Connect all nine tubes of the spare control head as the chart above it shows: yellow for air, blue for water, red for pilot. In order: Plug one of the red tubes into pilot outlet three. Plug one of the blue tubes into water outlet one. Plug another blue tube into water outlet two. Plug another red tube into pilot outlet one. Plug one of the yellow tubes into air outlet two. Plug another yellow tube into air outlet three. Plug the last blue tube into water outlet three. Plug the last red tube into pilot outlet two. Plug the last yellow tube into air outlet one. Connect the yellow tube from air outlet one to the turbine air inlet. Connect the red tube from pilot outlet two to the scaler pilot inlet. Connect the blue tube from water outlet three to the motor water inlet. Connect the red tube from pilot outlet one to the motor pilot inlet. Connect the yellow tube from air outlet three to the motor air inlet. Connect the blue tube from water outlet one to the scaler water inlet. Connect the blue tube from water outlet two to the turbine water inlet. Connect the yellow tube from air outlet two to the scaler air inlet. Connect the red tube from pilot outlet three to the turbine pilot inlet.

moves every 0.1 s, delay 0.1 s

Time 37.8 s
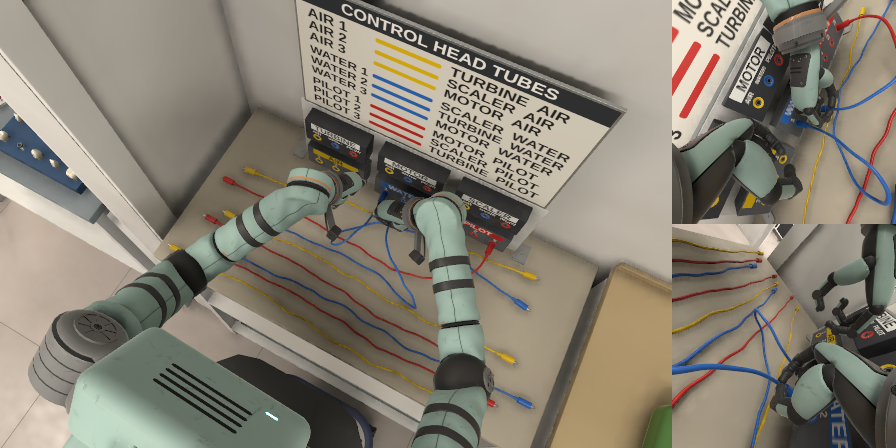C567 R526768362506599508416500555000t514532591i516544592m506538552e550727276 L502751370490599511425500434008t515475590i515446592m505463562e428740324

hold
hold
R500499499
hold
R500498498
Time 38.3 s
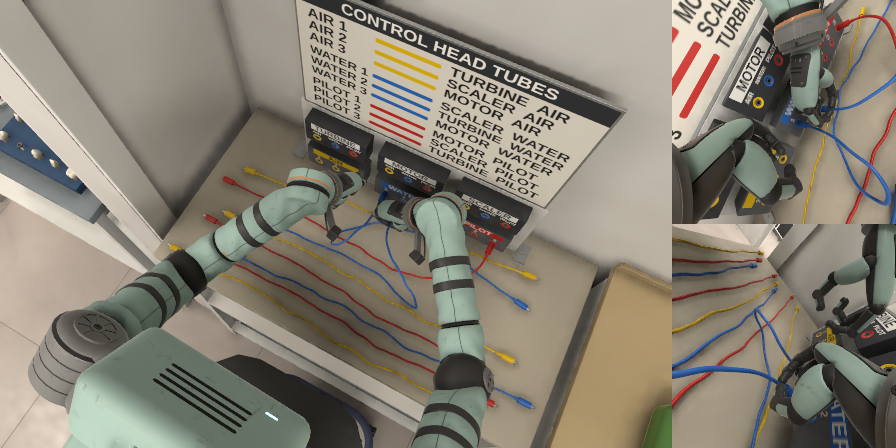C567 R526768362506599509416500555000t514532591i516544592m506538552e550727276 L502751370490599511425500434008t515475590i515446592m505463562e428740324

hold
hold
R502498502502503499500
R505497505503506498500
R505497505503505499500
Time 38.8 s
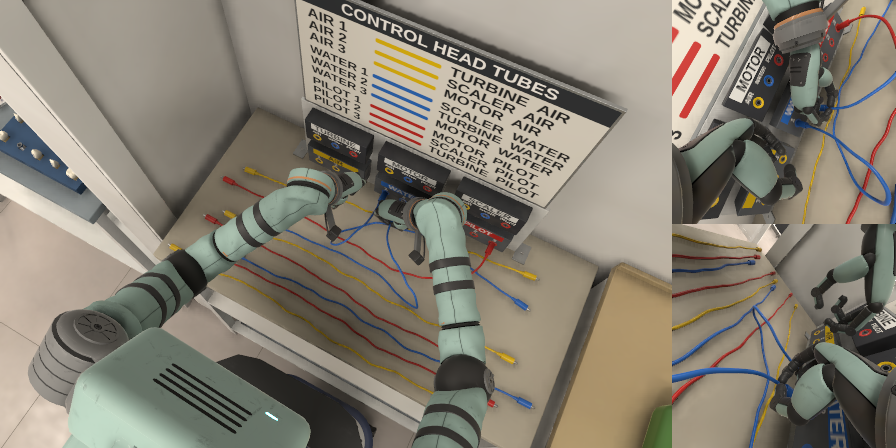C567 R527768363507599510418500557000t514532591i516544592m506538552e551727275 L502751370490599511425500434008t515475590i515446592m505463562e428740324

R503498505
R502499505
R502498504
R501497503
R501497502
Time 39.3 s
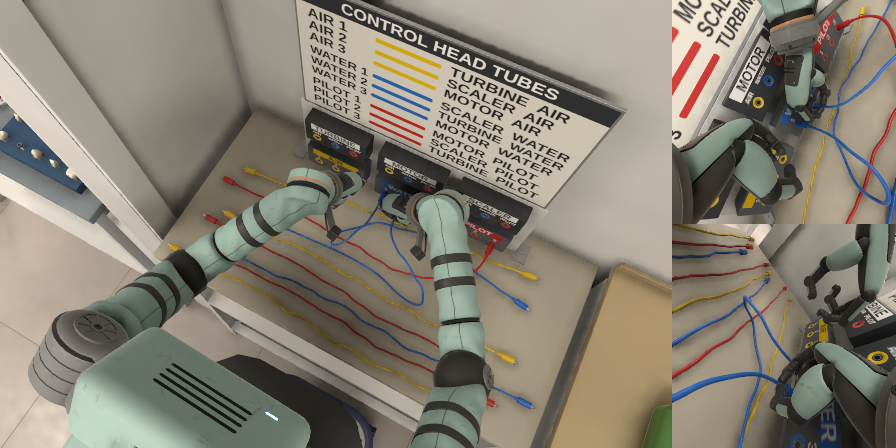C567 R529767366508599512420499560000t514532591i516544592m506538552e550725277 L502752370490599511425500434008t515475590i515446592m505463562e428739324

R501497502502499498500
R501497503503498497500t502513493i502487491m500500501
Rt503515491i503485489
Rt503517489i503484487
R501498501501500500500t503519487i504482485
